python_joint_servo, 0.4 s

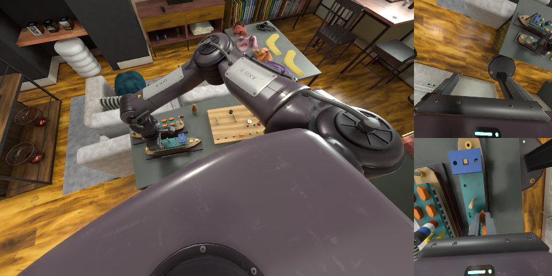R joints 84 3 -113 78 -66 -1 97, 447 29 112, -1 0 -100, -94 35 0, 11. L joints 12 139 3 118 -78 50 120, 348 385 499, 0 0 -100, 0 -100 0, 110. Torso joints 874. Base. Head -31 65. Camera 108 -29 745, 36 -23 -90, -52 -85 0
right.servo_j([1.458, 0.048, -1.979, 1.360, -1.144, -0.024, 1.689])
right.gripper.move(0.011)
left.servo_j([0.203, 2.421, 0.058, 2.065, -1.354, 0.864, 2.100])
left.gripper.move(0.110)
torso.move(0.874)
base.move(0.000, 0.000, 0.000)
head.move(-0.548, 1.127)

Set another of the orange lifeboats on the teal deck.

right.servo_j([1.437, 0.039, -1.990, 1.335, -1.128, -0.031, 1.676])
right.gripper.move(0.000)
left.servo_j([0.202, 2.421, 0.059, 2.064, -1.353, 0.864, 2.100])
